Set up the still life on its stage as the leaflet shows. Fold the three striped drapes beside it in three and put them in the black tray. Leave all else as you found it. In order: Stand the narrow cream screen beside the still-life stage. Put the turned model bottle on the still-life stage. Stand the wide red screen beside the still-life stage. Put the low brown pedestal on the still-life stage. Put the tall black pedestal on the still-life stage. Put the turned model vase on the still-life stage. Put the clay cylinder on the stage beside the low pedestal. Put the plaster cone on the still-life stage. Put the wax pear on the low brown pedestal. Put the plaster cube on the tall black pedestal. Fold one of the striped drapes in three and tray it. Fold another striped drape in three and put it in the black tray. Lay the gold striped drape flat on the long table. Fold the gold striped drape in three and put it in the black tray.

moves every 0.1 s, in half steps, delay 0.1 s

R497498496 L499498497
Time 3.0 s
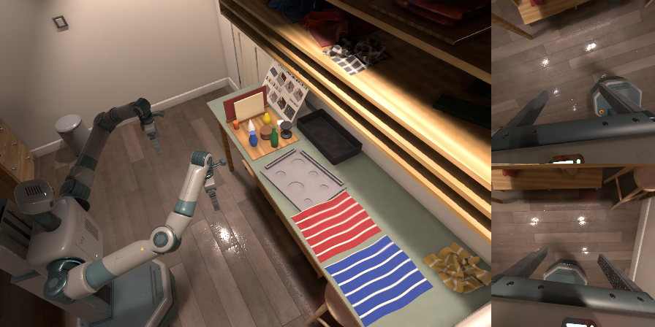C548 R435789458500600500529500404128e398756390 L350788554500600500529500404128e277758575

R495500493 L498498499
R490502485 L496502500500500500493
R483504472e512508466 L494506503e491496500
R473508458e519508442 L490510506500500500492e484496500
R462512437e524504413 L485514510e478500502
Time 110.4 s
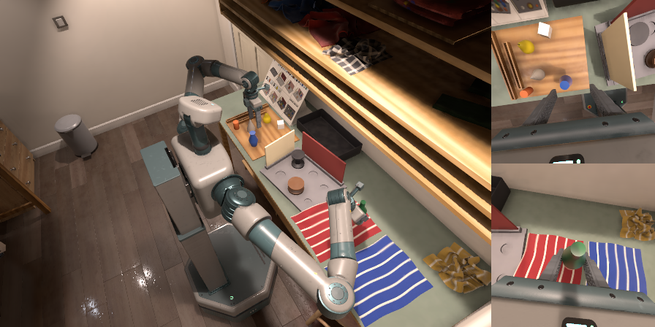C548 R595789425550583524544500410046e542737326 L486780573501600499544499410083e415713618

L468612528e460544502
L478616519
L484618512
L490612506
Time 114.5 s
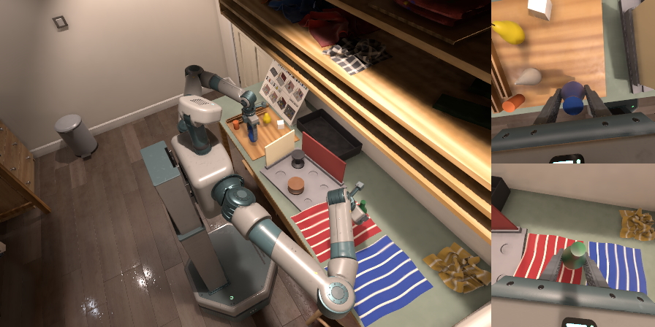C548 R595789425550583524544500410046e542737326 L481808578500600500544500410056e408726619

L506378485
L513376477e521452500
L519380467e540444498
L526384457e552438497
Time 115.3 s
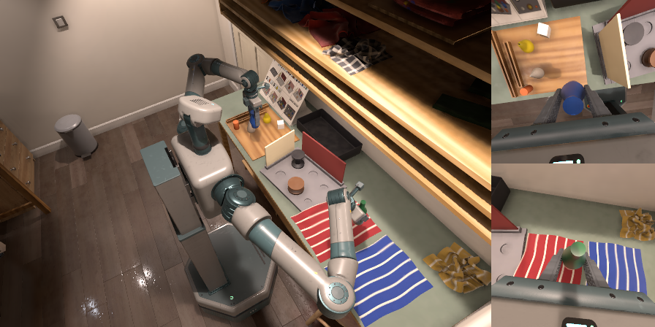C548 R595789425550583524544500410046e542737326 L488771567500600500544500410056e420708617

L558450404e617442476
L562470397e625448469
L564486394
L565492392
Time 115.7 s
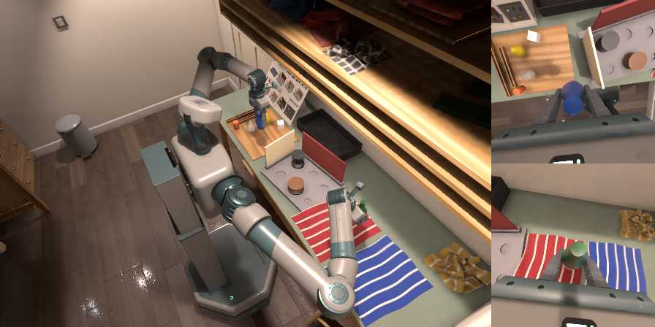C548 R595789425550583524544500410046e542737326 L496765554500600500544501410056e434701614

L565496392
L565498392
L565498392e623472436
L565500392e620474430
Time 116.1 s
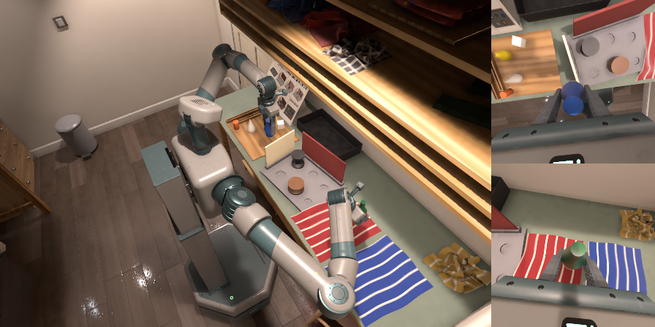C548 R595789425550583524544500410046e542737326 L507764537500600501544501410056e455695606

L567502393e617478423
L570506397e610486422
L576514403
L579524409
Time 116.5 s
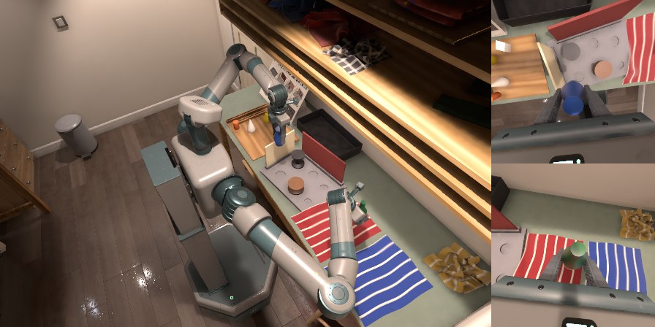C548 R595789425550583524544500410046e542737326 L518765520499600500544501410056e474691595

L583534418
L586542425
L589548431
L592550435
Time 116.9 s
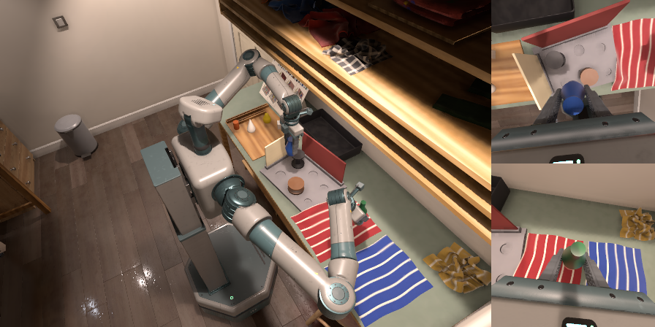C548 R595789425550583524544500410046e542737326 L531771507499600500544501410056e489693582

L593552437e574538425
L592554439e570542425
L591560444e565544424
L591564448
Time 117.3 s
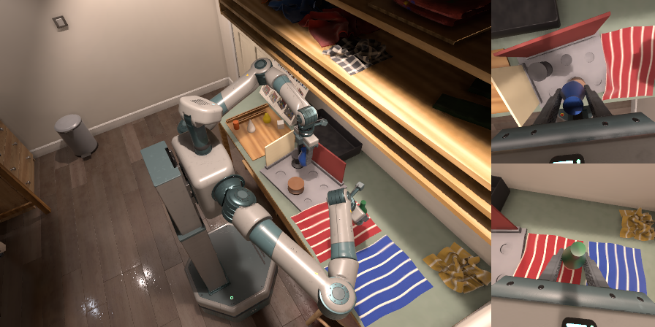C548 R595789425550583524544500410046e542737326 L546779497499600500544501410056e501699570

L588572458
L588580467
L581588474
L573594481
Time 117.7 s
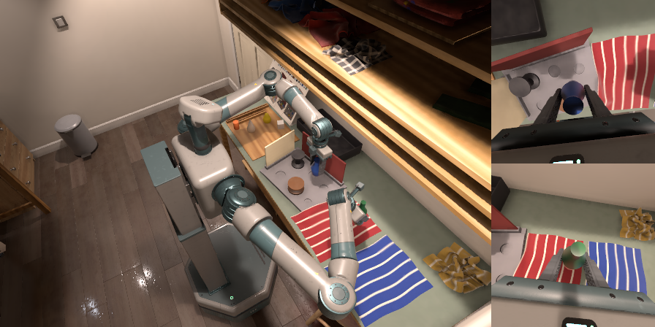C548 R595789425550583524544500410046e542736326 L560791489499600500544500410056e510707559

L554596489e528570458
L535594495e518562471
L516584500
L506572501
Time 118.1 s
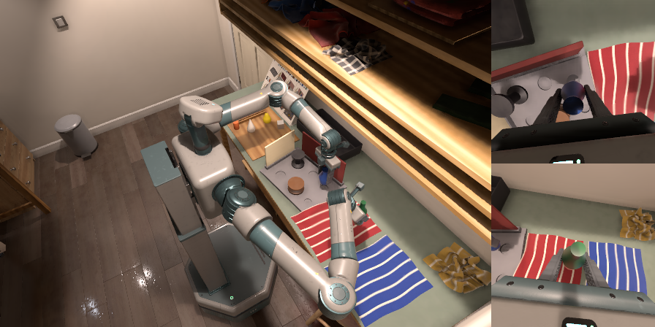C548 R595789425550583524544500410046e542737326 L569806487499600500544500410056e516718551

L501554503
L499538502
hold
hold
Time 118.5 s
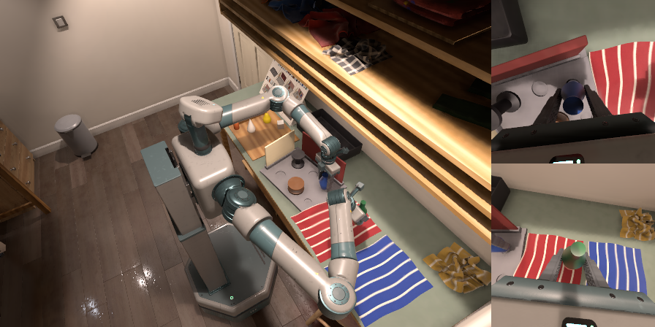C548 R595789425550583524544500410046e542737326 L570815487500600500544500410056e516724550

hold
hold
hold
L497498501
L496498503
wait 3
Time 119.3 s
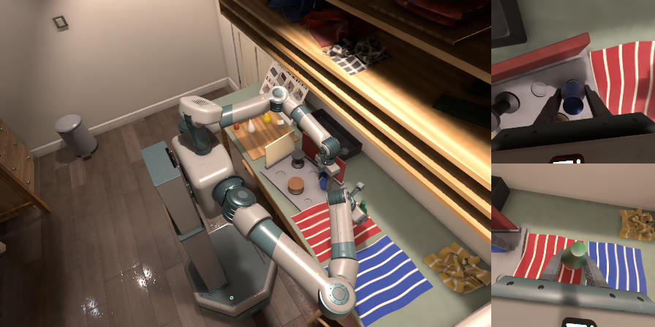C548 R595789425550583524544500410046e542737326 L569816487500600500544500410056e516725550

hold
L497498501
L497500501
L497502501
L497504501
L497504501
L497504501
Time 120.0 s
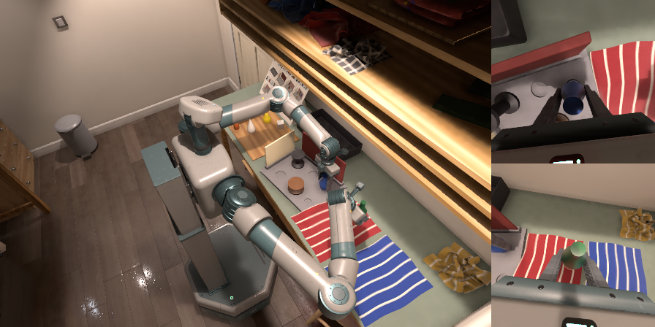C548 R595789425550583524544500410046e542737326 L569816487500600500544500410056e516726550

L497504501
L497504501
L497506501
hold
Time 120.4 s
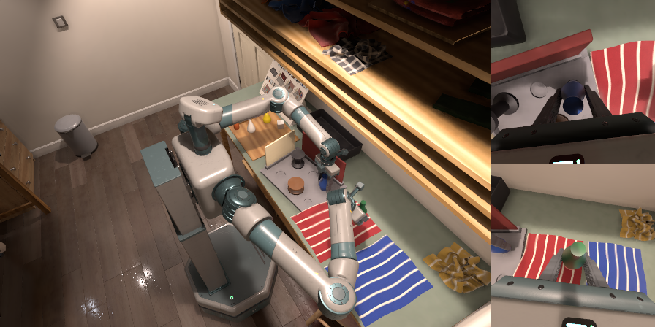C548 R595789425550583524544500410046e542737326 L569817487500600500544500410056e516726550

L497504501
L497504501
L497506501
hold
